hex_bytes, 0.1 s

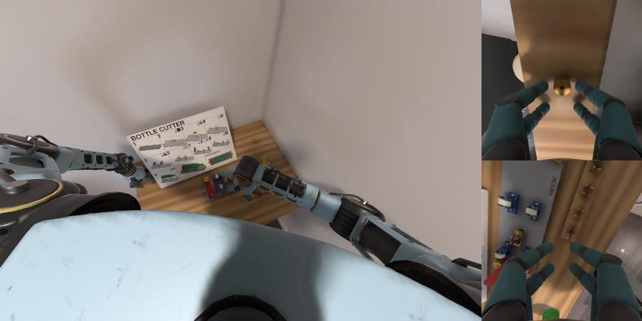R 19 672 194, 0 100 0, 68 0 -73, 22, tips 19 -19 131, 19 19 131, -19 19 131, -19 -19 131. L -485 784 272, 0 100 -1, 92 0 40, 38, tips 19 27 131, 19 -27 131, -19 -27 131, -19 27 131. Base. Camera 803, 0 90 45, 100 0 0

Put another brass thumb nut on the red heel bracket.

800800800800800800CCB800800800800800800800800800800800800800800800800800800A8C800800800800800800800800800800800800800800800
